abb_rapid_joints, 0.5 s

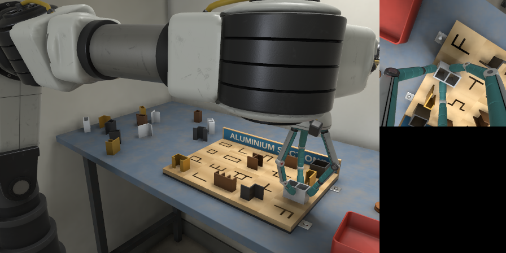R joints 113 86 -113 98 -91 85 101, 446 -486 847, -1 -2 -100, -3 100 -2, 29, tips 0 -20 199, 19 11 199, -18 11 199. Torso joints 285. Base. Camera -139 -729 1217, 66 67 -35, 71 -71 -2
MoveAbsJ [113.1,85.6,-113.5,98.2,-90.8,84.8,100.6], vmax, fine, tool0;
g_MoveTo 28.8;
Set_thumb [0.0,-19.9,199.0];
Set_index [18.5,10.8,199.2];
Set_middle [-18.2,10.6,198.8];
Set_torso [285.1];
Set_base [0.0,0.0,0.0];

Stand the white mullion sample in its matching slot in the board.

MoveAbsJ [113.1,85.6,-113.4,98.2,-90.8,84.8,100.6], vmax, fine, tool0;
g_MoveTo 36.4;
Set_thumb [0.0,-23.9,199.1];
Set_index [21.7,12.4,198.9];
Set_middle [-21.4,12.2,198.5];
